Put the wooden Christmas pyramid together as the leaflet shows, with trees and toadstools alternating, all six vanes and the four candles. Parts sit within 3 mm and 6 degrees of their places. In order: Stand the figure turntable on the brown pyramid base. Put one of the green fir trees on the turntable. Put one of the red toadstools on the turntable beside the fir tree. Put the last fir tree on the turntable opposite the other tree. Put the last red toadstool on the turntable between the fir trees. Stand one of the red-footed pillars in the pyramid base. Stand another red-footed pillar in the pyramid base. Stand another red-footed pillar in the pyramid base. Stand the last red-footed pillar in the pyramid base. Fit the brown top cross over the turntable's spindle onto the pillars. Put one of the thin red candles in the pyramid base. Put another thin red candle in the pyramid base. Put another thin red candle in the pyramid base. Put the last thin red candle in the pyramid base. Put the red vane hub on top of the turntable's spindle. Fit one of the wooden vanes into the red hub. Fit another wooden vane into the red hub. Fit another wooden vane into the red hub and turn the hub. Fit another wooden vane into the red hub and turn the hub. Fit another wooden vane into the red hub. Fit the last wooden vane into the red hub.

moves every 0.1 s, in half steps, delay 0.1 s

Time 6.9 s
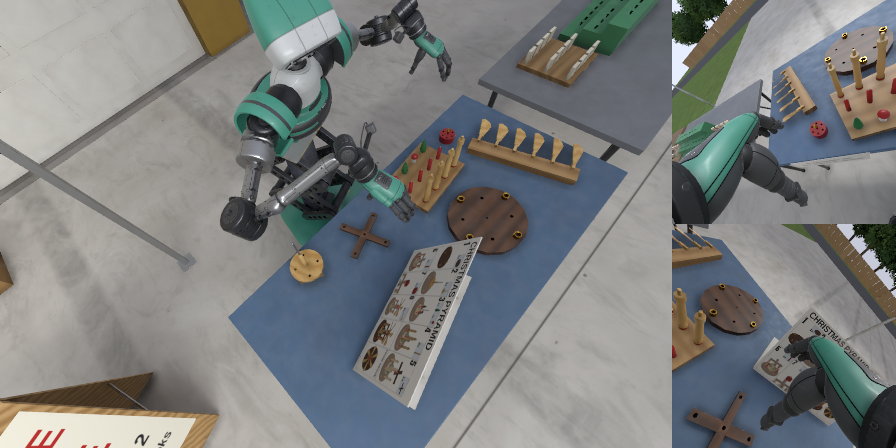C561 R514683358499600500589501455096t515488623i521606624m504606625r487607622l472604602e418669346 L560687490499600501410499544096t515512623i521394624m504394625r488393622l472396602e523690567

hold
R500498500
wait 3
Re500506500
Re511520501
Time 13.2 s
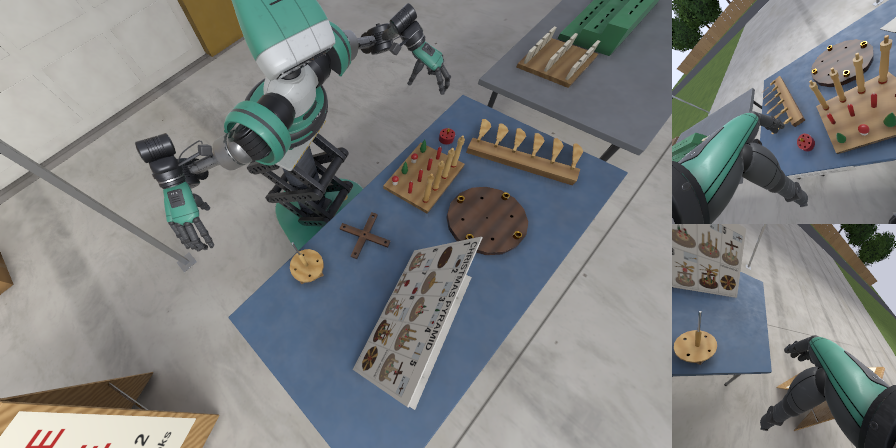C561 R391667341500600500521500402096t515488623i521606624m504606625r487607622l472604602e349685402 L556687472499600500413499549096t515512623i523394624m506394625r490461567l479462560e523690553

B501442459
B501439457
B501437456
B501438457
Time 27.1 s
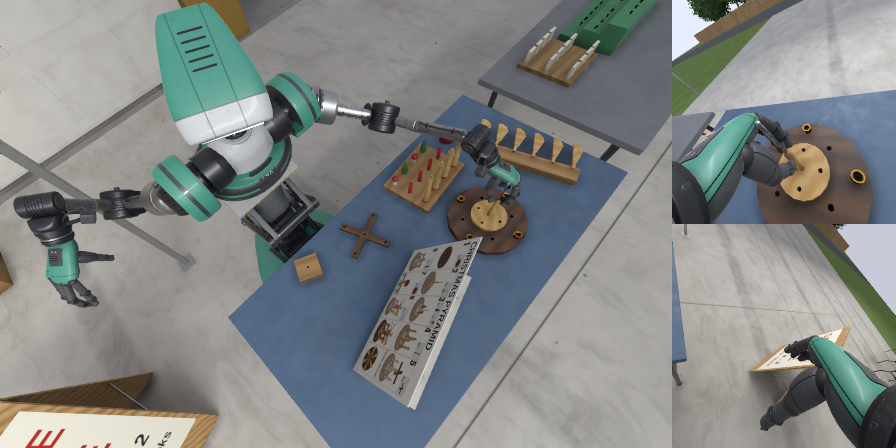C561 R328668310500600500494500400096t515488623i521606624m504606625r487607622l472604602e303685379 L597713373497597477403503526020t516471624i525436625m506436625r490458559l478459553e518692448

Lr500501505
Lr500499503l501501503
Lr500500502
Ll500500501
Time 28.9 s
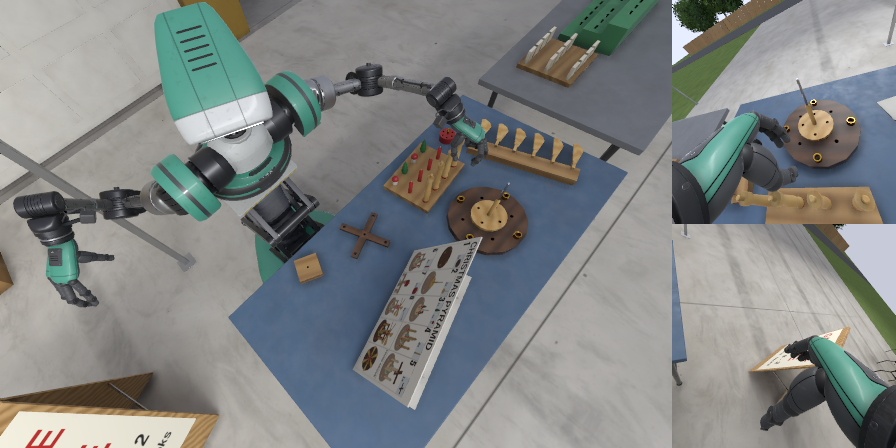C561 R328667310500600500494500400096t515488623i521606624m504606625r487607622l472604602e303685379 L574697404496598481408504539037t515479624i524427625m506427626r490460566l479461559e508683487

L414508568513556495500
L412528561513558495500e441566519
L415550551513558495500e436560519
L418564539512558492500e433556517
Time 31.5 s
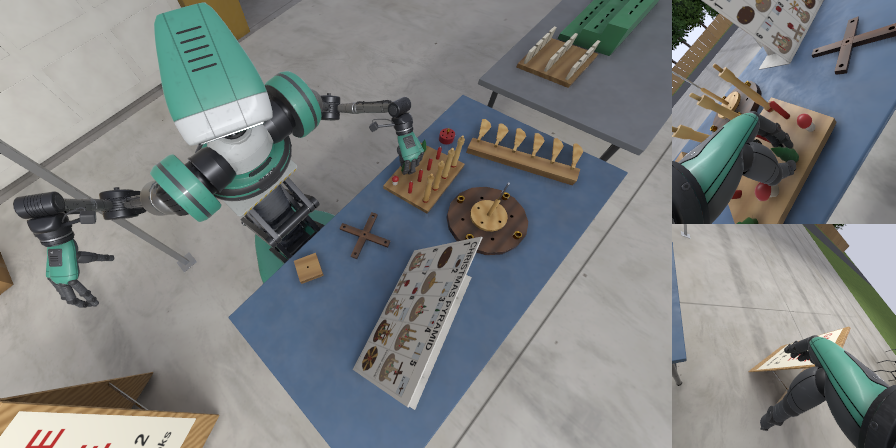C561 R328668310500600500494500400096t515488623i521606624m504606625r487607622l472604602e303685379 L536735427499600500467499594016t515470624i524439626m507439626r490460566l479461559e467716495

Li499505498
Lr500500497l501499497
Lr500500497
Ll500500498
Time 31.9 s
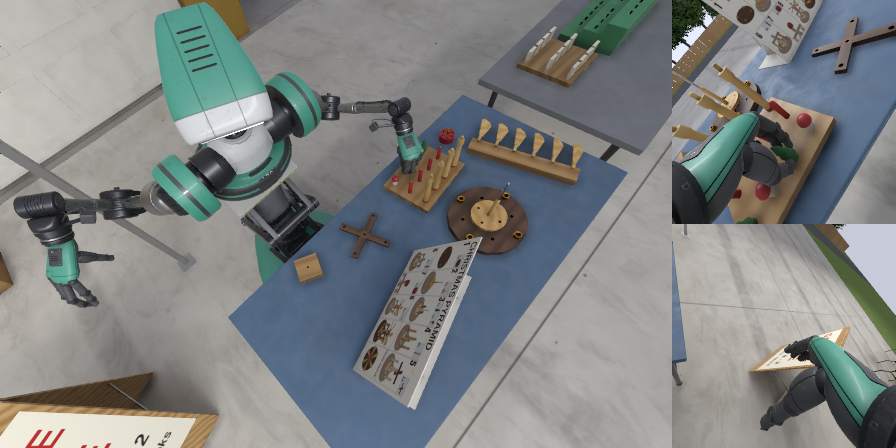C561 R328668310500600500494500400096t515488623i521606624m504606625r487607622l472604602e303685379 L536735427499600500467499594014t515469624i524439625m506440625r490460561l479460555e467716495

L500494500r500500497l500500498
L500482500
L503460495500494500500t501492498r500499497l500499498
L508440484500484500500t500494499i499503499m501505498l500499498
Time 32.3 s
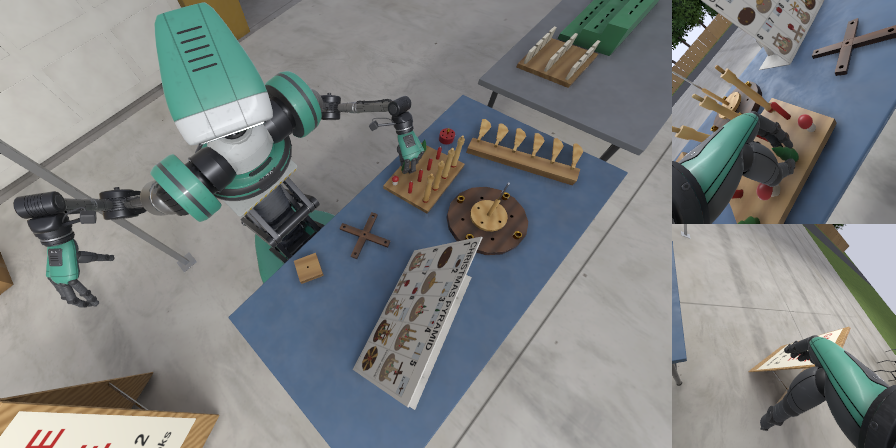C561 R328667310500600500494500400096t515488623i521606624m504606625r487607622l472604602e303685379 L536732427499600501466499594013t515468624i524439625m506440625r491460558l479460553e469715495

L512424468500474500500
L519414454502466501500r499499499l500499499
L526410444500458500500m500504498
L530412439500454500500
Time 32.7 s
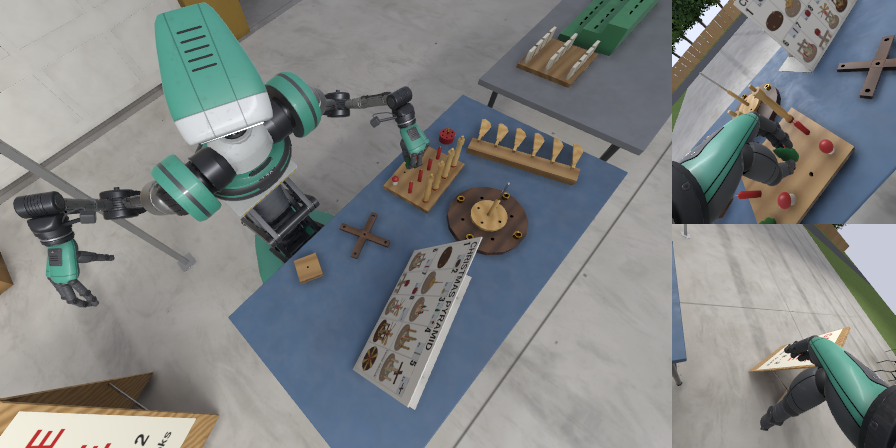C561 R328667310500600500494500400096t515488623i521606624m504606625r487607622l472604602e303685379 L539718420498600501449498586014t515469624i524439625m507440625r490459557l478459552e477712494

L534418436500452500500
L541422435500450500500
L546436442498452499500
L550458455498460499500t501491497i499503499m499505498r500499499
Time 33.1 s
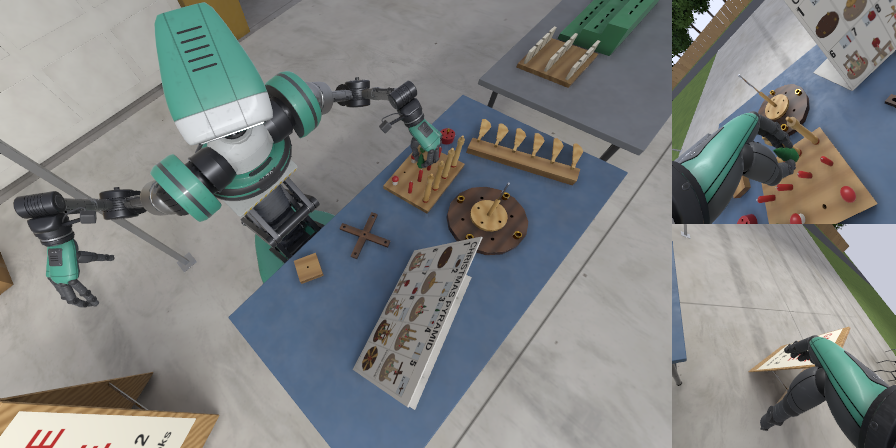C561 R328667310500600500494500400096t515488623i521606624m504606625r487607622l472604602e303685379 L546702407498600501424498565014t515469624i524439625m507440625r490458557l478458551e497699490

L549476465498466499500t501490497i499504499
L552484469498468499500t501490497m500506498r500499499
L562500465498462499500e540486446
L574516459498458499500i499505499
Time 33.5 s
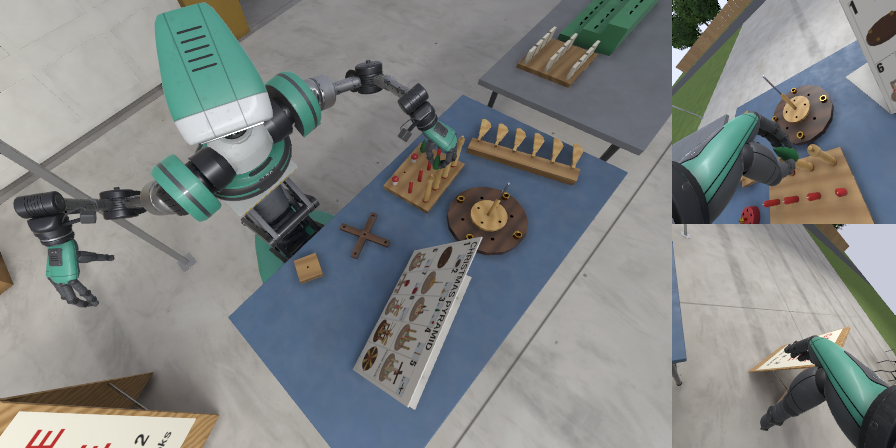C561 R328667310500600500494500400096t515488623i521606624m504606625r487607622l472604602e303685379 L557697401499600501410499544014t515468624i523439625m506440626r490457556l478458551e509681487

L579536448499454502500
L582548447500452500500
L577560447501452498500
L574566450501452498500
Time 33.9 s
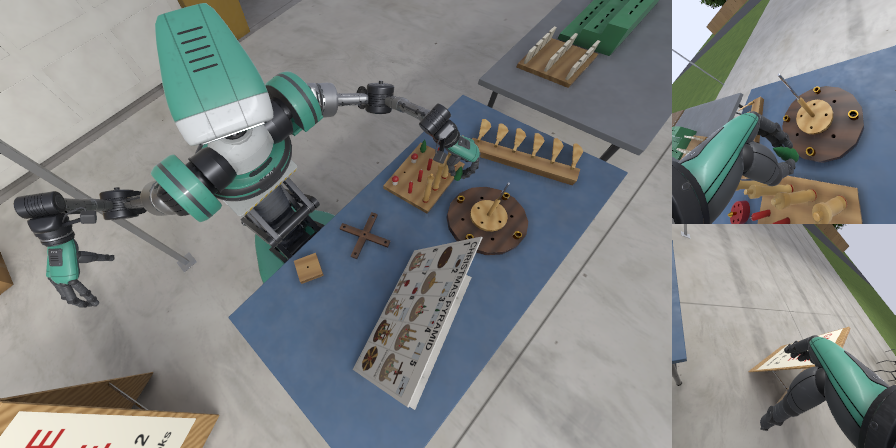C561 R328667310500600500494500400096t515488623i521606624m504606625r487607622l472604602e303685379 L575705391498600500400498508014t515468624i523439625m507440626r490457556l478458551e517690464

L571570451501456498500
L568574452499460497500
L553572461499468497500
L535564472501480498500
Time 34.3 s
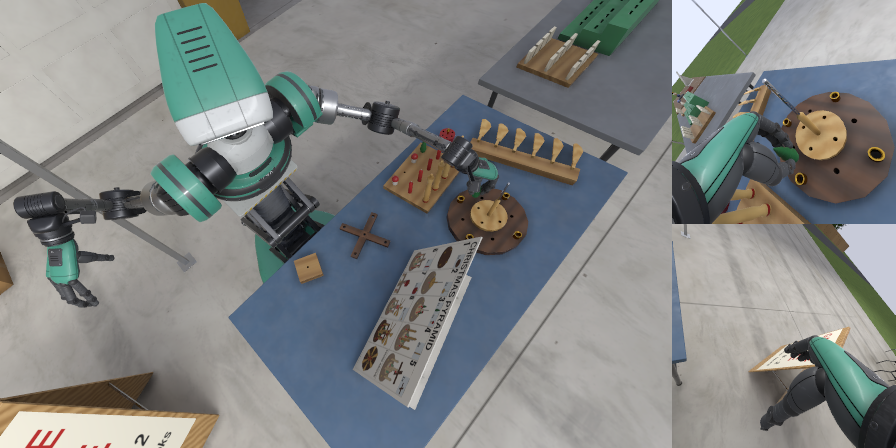C561 R328668310500600500494500400096t515488623i521606624m504606625r487607622l472604602e303685379 L588719382498600500402499480014t515468624i523439625m507440626r490457556l478458551e517693445

L518546484501490498500
L509528491
L503514495t500491498
Lt500494498i500503499m500504498
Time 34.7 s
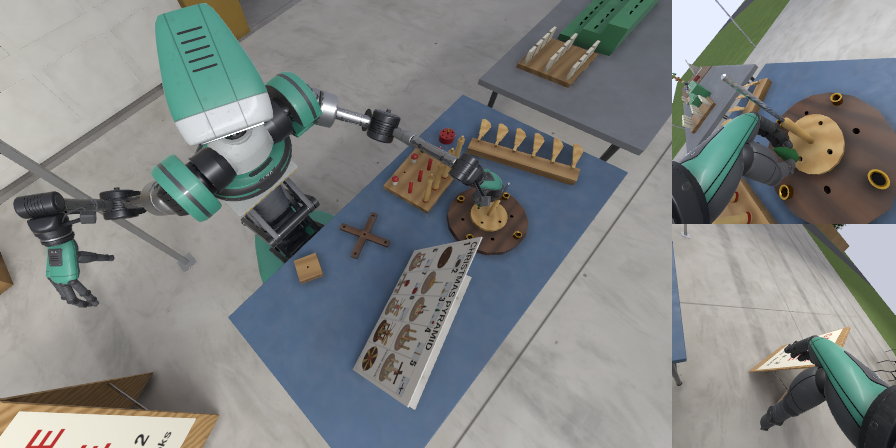C561 R328667310500600500494500400096t515488623i521606624m504606625r487607622l472604602e303685379 L591725380499600500403499475014t515468624i523439625m507440626r490457556l478458551e517694441

hold
hold
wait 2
L500502500494500504500
L500504500486500507500
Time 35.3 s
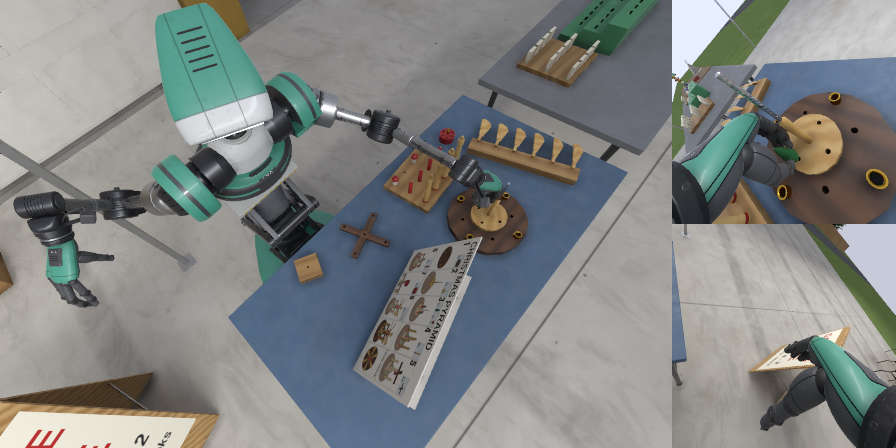C561 R328667310500600500494500400096t515488623i521606624m504606625r487607622l472604602e303685379 L591725380499600500403499476014t515469624i524440625m507440626r490457556l478458551e517694441

L499506502487500505500
L499506502
L500508500497500501500
L500510500
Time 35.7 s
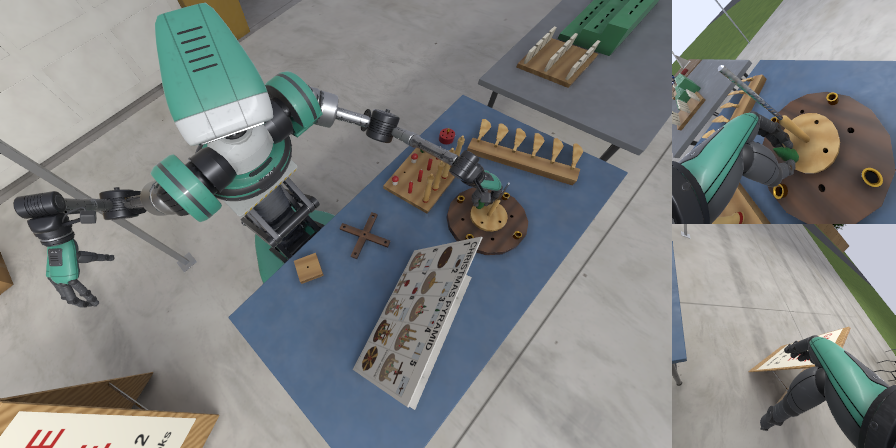C561 R328667310500600500494500400096t515488623i521606624m504606625r487607622l472604602e303685379 L591727380496600493403495476014t515469624i524440625m507440626r490457556l478458551e516695443

L500510500
L500508500
hold
hold
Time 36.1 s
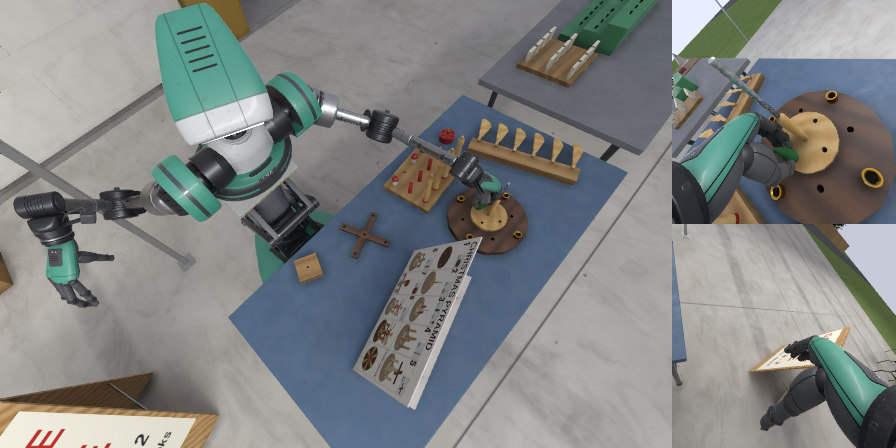C561 R328667310500600500494500400096t515488623i521606624m504606625r487607622l472604602e303685379 L591728380496600493403494476014t515469624i524440625m507440626r490457556l478458551e516696443

hold
Lt500496499i500501499m500502499
L500500500500502500500t500499500i500501500m500501500
Lt500501500i500499500m500499500
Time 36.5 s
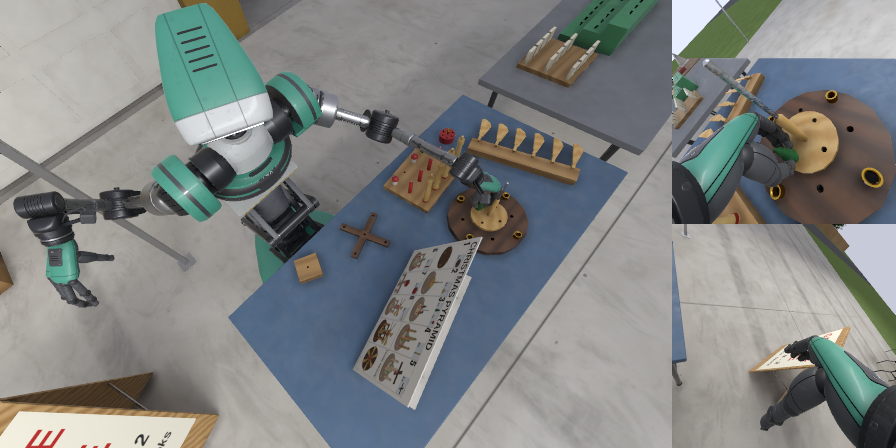C561 R328668310500600500494500400096t515488623i521606624m504606625r487607622l472604602e303685379 L591729380496600493403494476015t515469624i524439625m507440625r490457556l478458551e516696443

Lt500502500i500498500m500498500
Lt500502500i500497500m500497500
Lt500502500i500497500m500497500
Lt500506500i500493500m500492500r500502502l500501501
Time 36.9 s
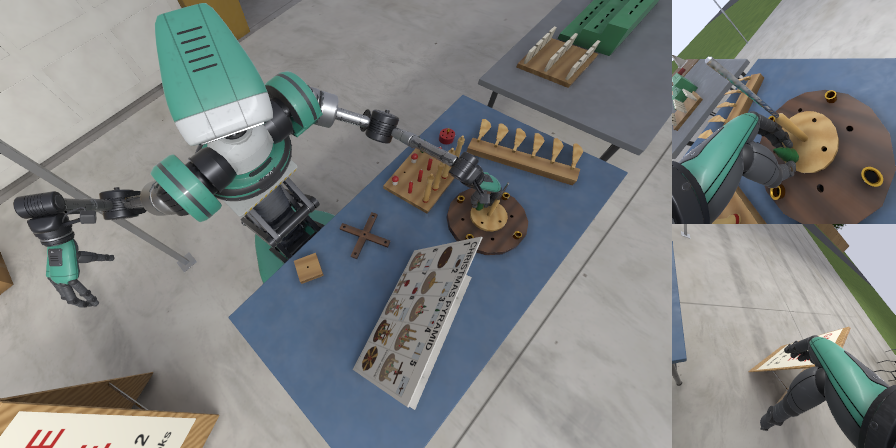C561 R328668310500600500494500400096t515488623i521606624m504606625r487607622l472604602e303685379 L591729379496600493403494477019t515472624i524437625m507438625r490457556l478458551e516696443

Lt500504500r500502506l500500503
Lr500500505l500501503
Lr500500503l501503504
L500484500t500504500i500496500m500496499r500500502l501502504
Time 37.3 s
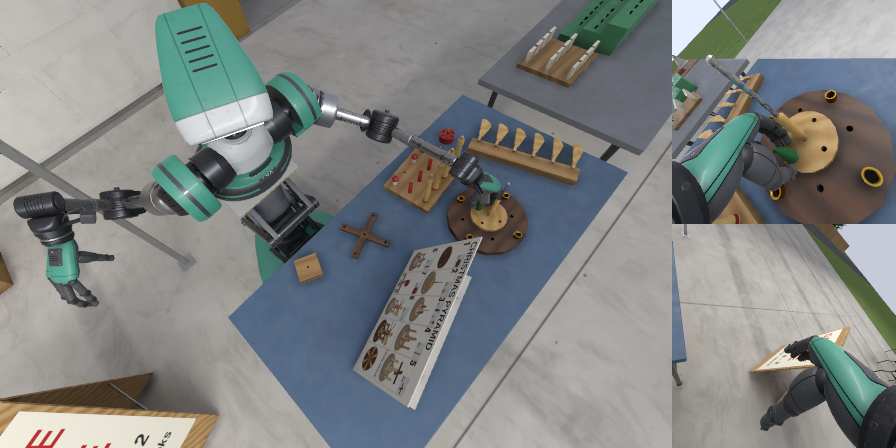C561 R328667310500600500494500400096t515488623i521606624m504606625r487607622l472604602e303685379 L591729379496600493403494477030t515476624i524431625m507430626r490459561l478459554e516696443

L500462500m500497499r500500502l501501503
L497436503501508498500m500498500r500500502e510474507
L491422505503520499500r500500502l500500502e512470517
L476414518503536499500r500500502
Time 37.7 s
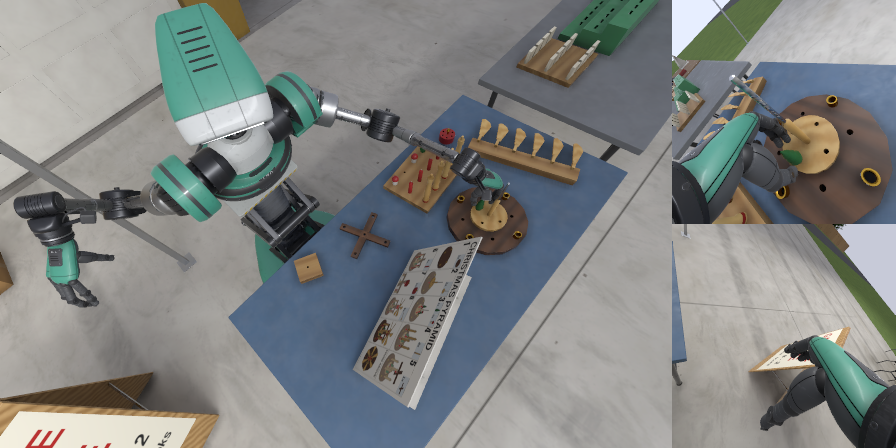C561 R328668310500600500494500400096t515488623i521606624m504606625r487607622l472604602e303685379 L591722379496600493402495478037t514479624i524427625m507427625r490459563l479461558e517694443

L455414530502548501500
L435424545502558501500r500501501
L423438553500562500500r500501501
L417456556501564498500
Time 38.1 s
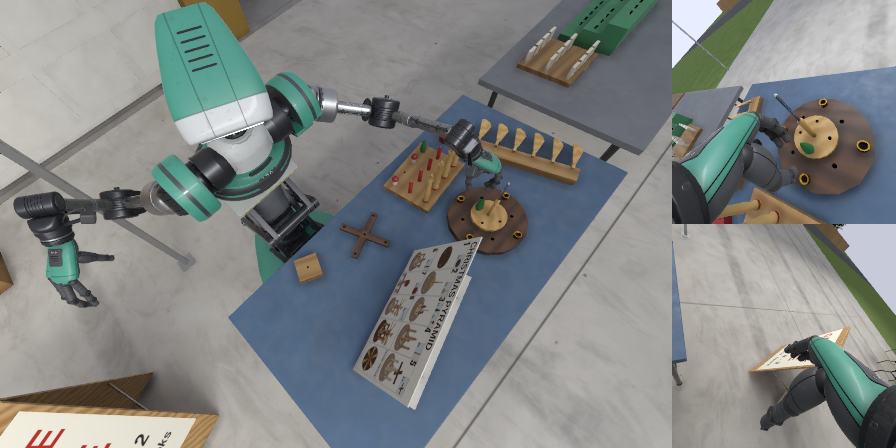C561 R328668310500600500494500400096t515488623i521606624m504606625r487607622l472604602e303685379 L583706385495600496400495508038t514480624i524427625m507427625r490459565l479461559e518690455

L415464556503564499500
L415472551502564501500
L418476548502562501500
L420484545500560500500e459480580
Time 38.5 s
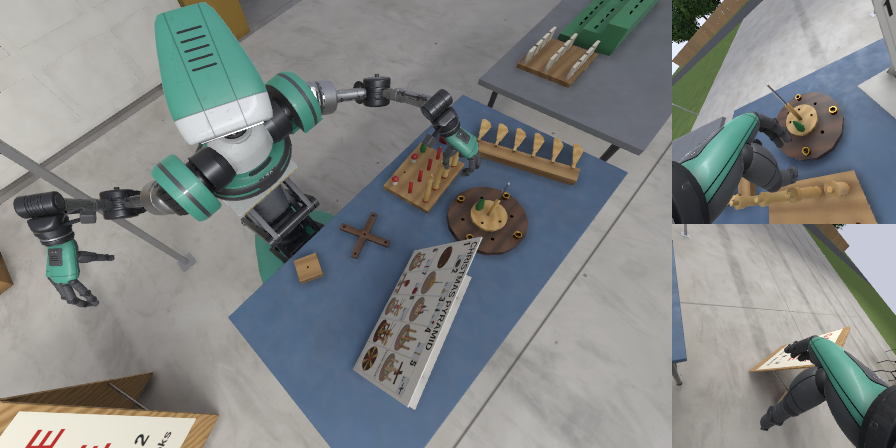C561 R328667310500600500494500400096t515488623i521606624m504606625r487607622l472604602e303685379 L566698396496600499413497550038t514480624i524427625m507427625r490460566l479461559e513685477

L421488543500558500500e458526549
L418500544500558500500
L417516546500560500500
L416534543500564500500
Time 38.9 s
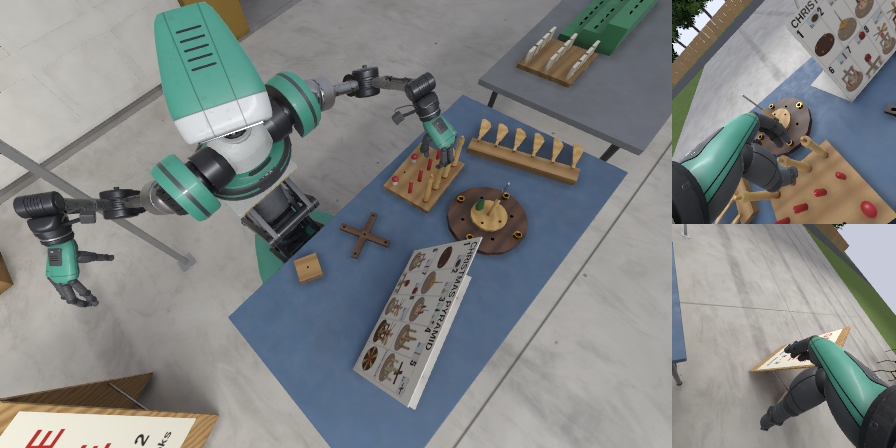C561 R328667310500600500494500400096t515488623i521606624m504606625r487607622l472604602e303685379 L550695404497600501440498580038t514480624i524427625m507427625r490460566l479461559e505688489

L421552538500564500500
L426570532500564500500
L433588526500562500500
L444596521500558500500
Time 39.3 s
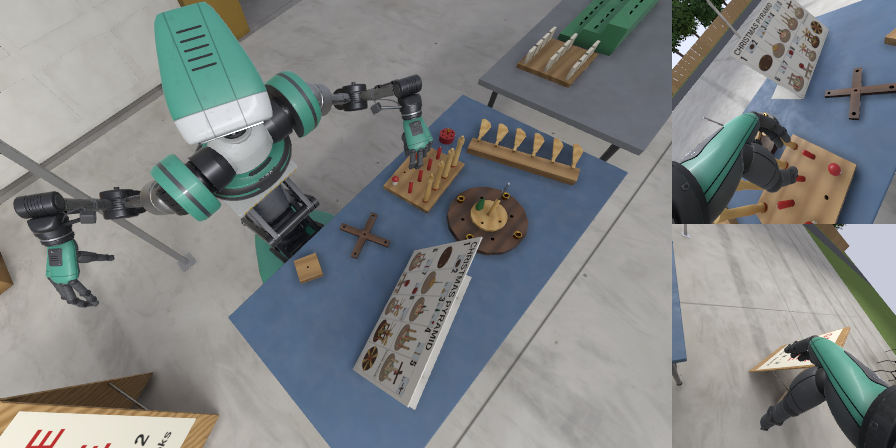C561 R328667310500600500494500400096t515488623i521606624m504606625r487607622l472604602e303685379 L533707412499600501485499599038t514480624i524427625m507427625r490460566l479461559e489707490

L463594514500550500500
L479576508500538500500
L491546505500520500500
L497520503500508500500
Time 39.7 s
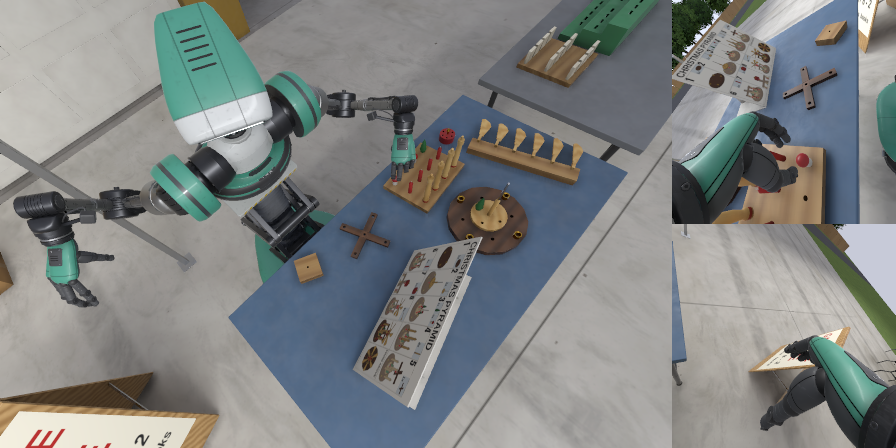C561 R328667310500600500494500400096t515488623i521606624m504606625r487607622l472604602e303685379 L526724415500600501517499599038t514480624i524427625m507427625r490460566l479461559e481712491

L499506502
hold
hold
hold
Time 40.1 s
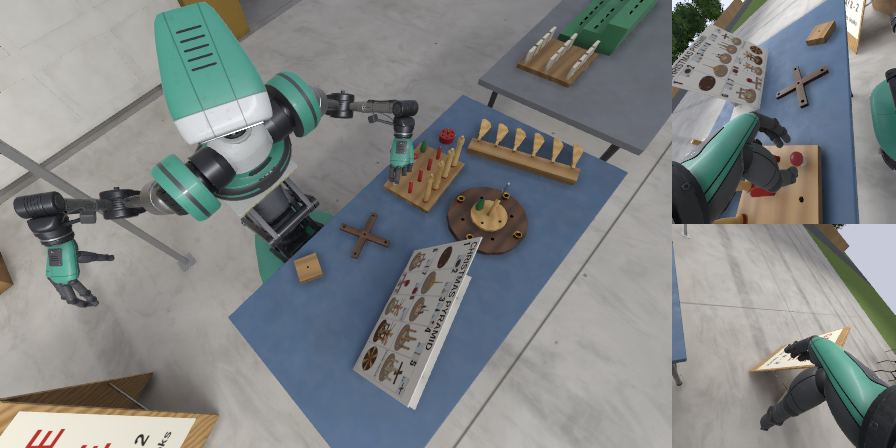C561 R328667310500600500494500400096t515488623i521606624m504606625r487607622l472604602e303685379 L526725415500600501518499598038t514480624i524427625m507427625r490460566l479461559e481712491

hold
L500514500501502503500t501496500i500504500m500504500
L502528501m500505500
L502536501t500496500i500504500m500505500
L500534500t500497500i500504500m500505500
L500522500t500497500i500504500m500505500
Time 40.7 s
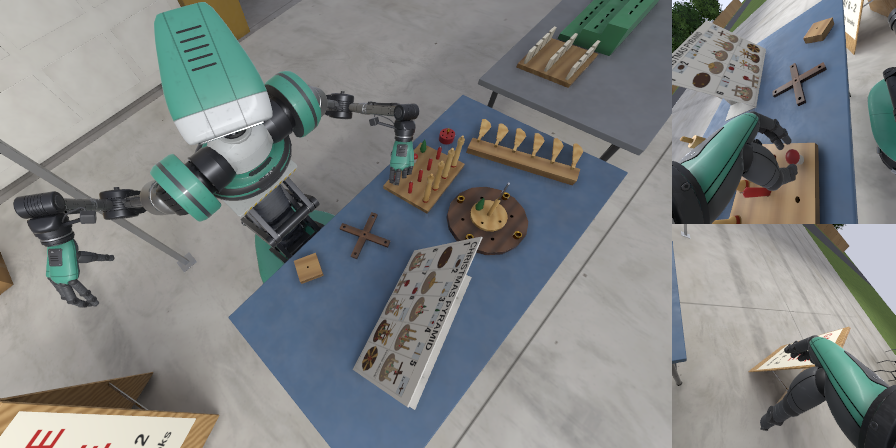C561 R328668310500600500494500400096t515488623i521606624m504606625r487607622l472604602e303685379 L526731415498600501519499598029t515476624i524431625m507432625r490460566l479461559e479713492

Lt500497500i500504500m500505500
Lt500497500i500504500m500505500
Lt500496500i500504500m500505500
Lt500501500i500504500m499500500
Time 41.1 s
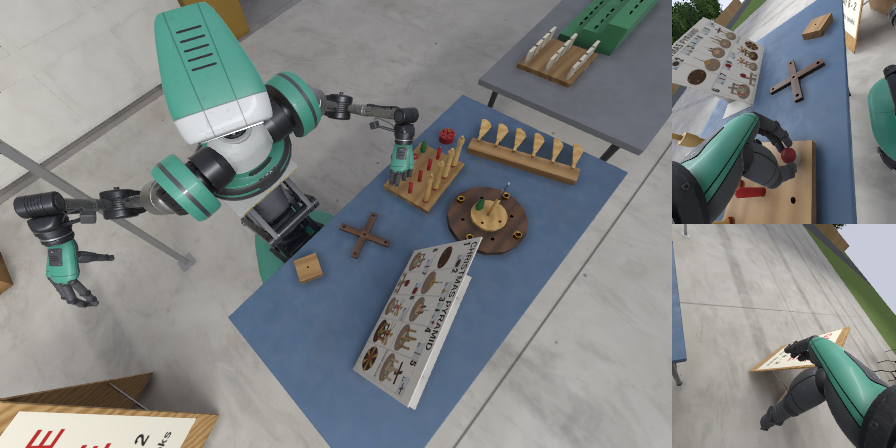C561 R328667310500600500494500400096t515488623i521606624m504606625r487607622l472604602e303685379 L526733415499600501519499598022t515473624i524436625m507437626r490460566l479461559e479713492

hold
Lt500495499i499501500m500504499
Lt501489498i499502499m500506498r500500497l500499498
Lt501493499i499500500m500504499l501500497
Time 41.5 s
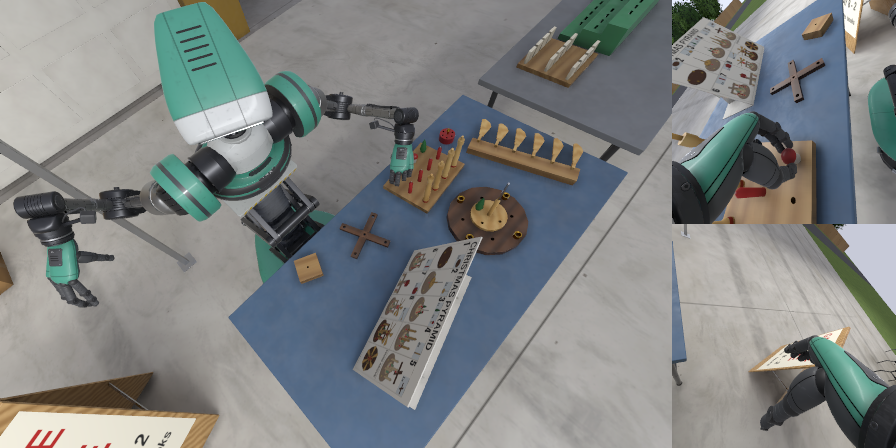C561 R328668310500600500494500400096t515488623i521606624m504606625r487607622l472604602e303685379 L526733415499600501519499598021t515474624i524438626m506438626r490460566l479461559e479713492

Lt500493499i499502499r500500497l501500497
Lt500493498i499503499m500504498r500500497l501500498
L500492500t500492498i500504499m500505498r500500497l500500498
L500478500r500500497l500500498
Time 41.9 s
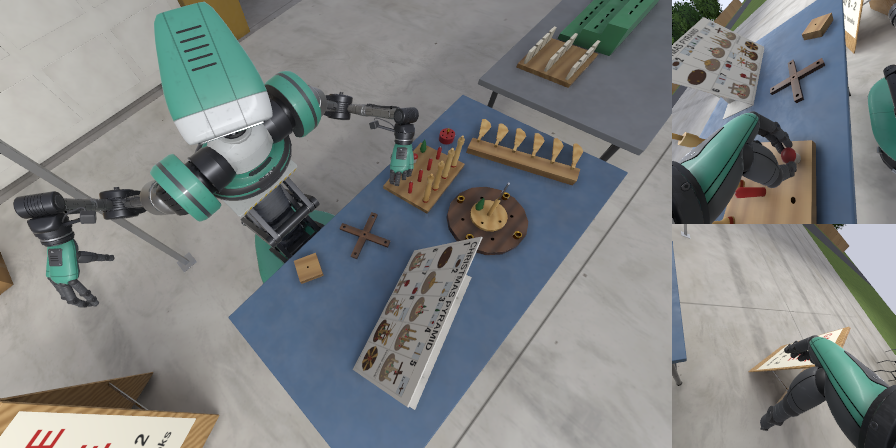C561 R328668310500600500494500400096t515488623i521606624m504606625r487607622l472604602e303685379 L526733415499600501519499598019t515472624i523437625m506439626r490460562l479461556e479713492

L506452501500492500500r500500497l500499498
L519428502500480500500
L535410505500468500500
L551402508500460500500i499503499r500499499l500499498
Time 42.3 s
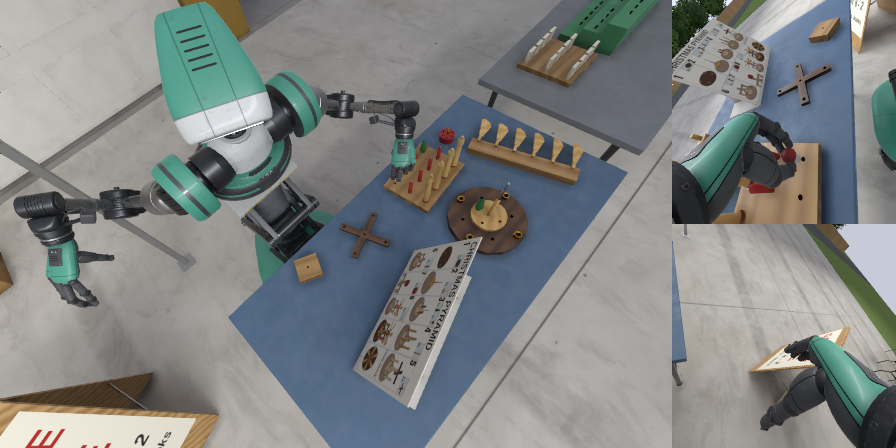C561 R328667310500600500494500400096t515488623i521606624m504606625r487607622l472604602e303685379 L527724415499600501513499599019t515472624i524438625m506439626r490460559l479460553e482712491

L566402506500454500500
L576408502500448500500
L588420496500446500500r499499499
L595432489501446498500t501491498
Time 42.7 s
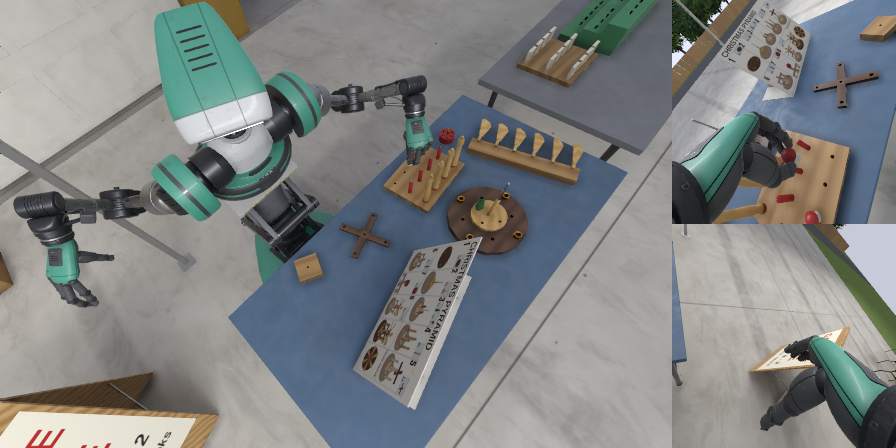C561 R328667310500600500494500400096t515488623i521606624m504606625r487607622l472604602e303685379 L540705416498600501482499598019t515472624i524438625m506439626r490459558l478459552e492704490

L604448480501446498500t501490498i499504499m500506498r500499499l500499499
L607462468501446498500t501489497i499505498m500507497r500499499
L596478465501452498500e543394502
L572490467499464497500r500499499e529400504
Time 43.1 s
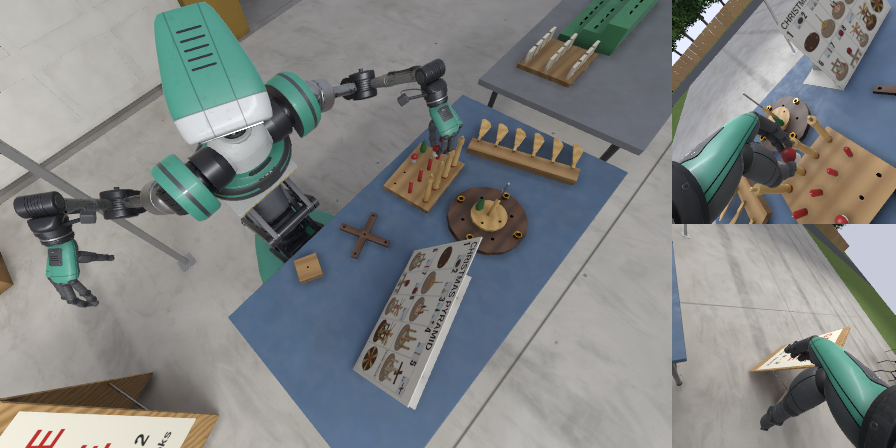C561 R328667310500600500494500400096t515488623i521606624m504606625r487607622l472604602e303685379 L560694413498600501447498585019t515472624i524438625m507439626r490458557l478458551e504687490

L552498473499474497500e519430498
L544500476499478497500e522478475
L545500474499478497500
L558506456498474499500
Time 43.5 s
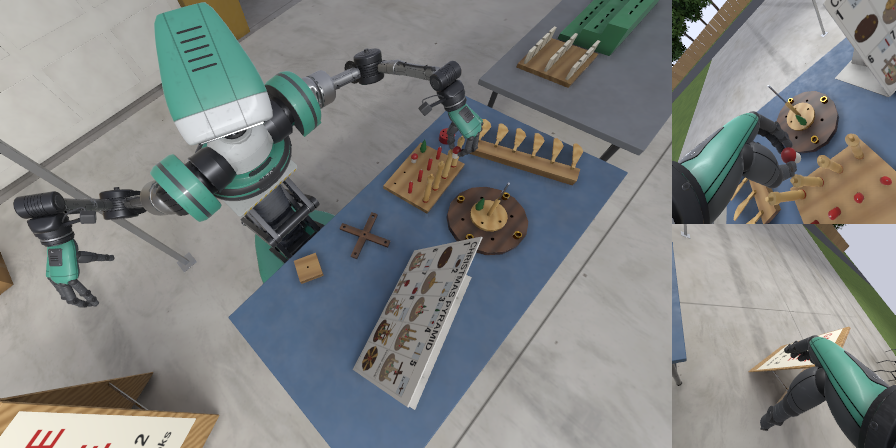C561 R328668310500600500494500400096t515488623i521606624m504606625r487607622l472604602e303685379 L572692408498600502430498571018t515472624i524438625m507439625r490457556l478458551e509673488

L575510438500466500500t500490498i500503499m499505498
L585518420501468498500t500489497i500504499m499506497
L586524414502476496500
L580542418502486496500
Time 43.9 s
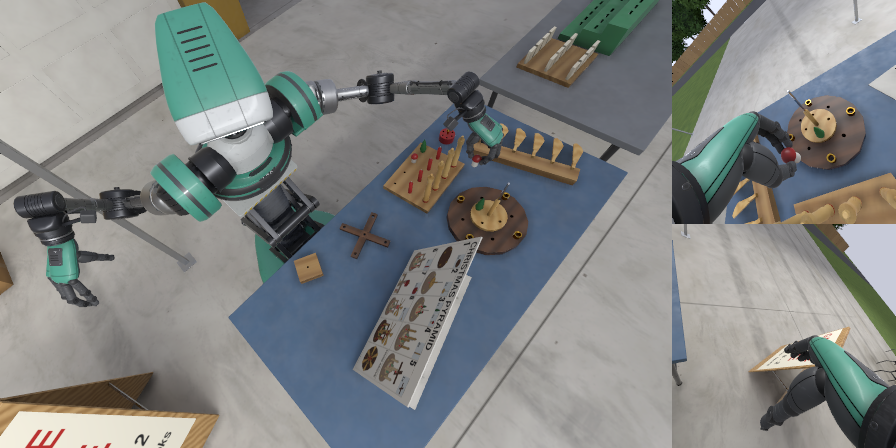C561 R328667310500600500494500400096t515488623i521606624m504606625r487607622l472604602e303685379 L588695395498600501416498554018t515472624i524438625m506439625r490457556l478458551e519682462

L572558425
L560582442
L545600455
L529602471
